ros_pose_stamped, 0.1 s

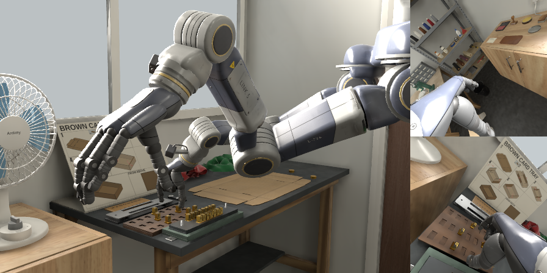R 600 -131 64, 0 -2 -100, 85 -53 1, 43, tips 15 7 125, 15 86 126, 6 44 74, -10 40 66, -21 39 60. L 522 457 264, 0 0 -100, -77 -64 0, 96, tips 15 12 123, 21 -106 124, 4 -106 125, -13 -107 122, -28 -104 102. Base. Camera 337 976 406, 15 -98 -13, -99 -15 1
right_pose: {position: {x: 0.5995, y: -0.1308, z: 0.0645}, orientation: {x: 0.875, y: 0.484, z: -0.003, w: 0.008}}
right_gripper: {position: 0.0430}
right_thumb: {thumb_x: 0.0149, thumb_y: 0.0070, thumb_z: 0.1246}
right_index: {index_x: 0.0152, index_y: 0.0865, index_z: 0.1258}
right_middle: {middle_x: 0.0065, middle_y: 0.0436, middle_z: 0.0743}
right_ring: {ring_x: -0.0099, ring_y: 0.0400, ring_z: 0.0658}
right_little: {little_x: -0.0214, little_y: 0.0391, little_z: 0.0596}
left_pose: {position: {x: 0.5219, y: 0.4566, z: 0.2635}, orientation: {x: -0.906, y: 0.423, z: 0.001, w: 0.001}}
left_gripper: {position: 0.0960}
left_thumb: {thumb_x: 0.0151, thumb_y: 0.0120, thumb_z: 0.1231}
left_index: {index_x: 0.0211, index_y: -0.1056, index_z: 0.1242}
left_middle: {middle_x: 0.0040, middle_y: -0.1062, middle_z: 0.1253}
left_ring: {ring_x: -0.0125, ring_y: -0.1069, ring_z: 0.1215}
left_little: {little_x: -0.0281, little_y: -0.1044, little_z: 0.1022}
base: {forward: 0.0000, left: 0.0000, turn_left: 0.000}

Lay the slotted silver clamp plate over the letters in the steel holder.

right_pose: {position: {x: 0.6394, y: -0.1558, z: 0.0648}, orientation: {x: 0.871, y: 0.491, z: -0.002, w: 0.005}}
right_gripper: {position: 0.0427}
right_index: {index_x: 0.0152, index_y: 0.0867, index_z: 0.1258}
right_middle: {middle_x: 0.0061, middle_y: 0.0437, middle_z: 0.0740}
right_ring: {ring_x: -0.0103, ring_y: 0.0399, ring_z: 0.0651}
right_little: {little_x: -0.0213, little_y: 0.0393, little_z: 0.0596}
left_pose: {position: {x: 0.5217, y: 0.4566, z: 0.2634}, orientation: {x: -0.906, y: 0.423, z: 0.001, w: 0.001}}
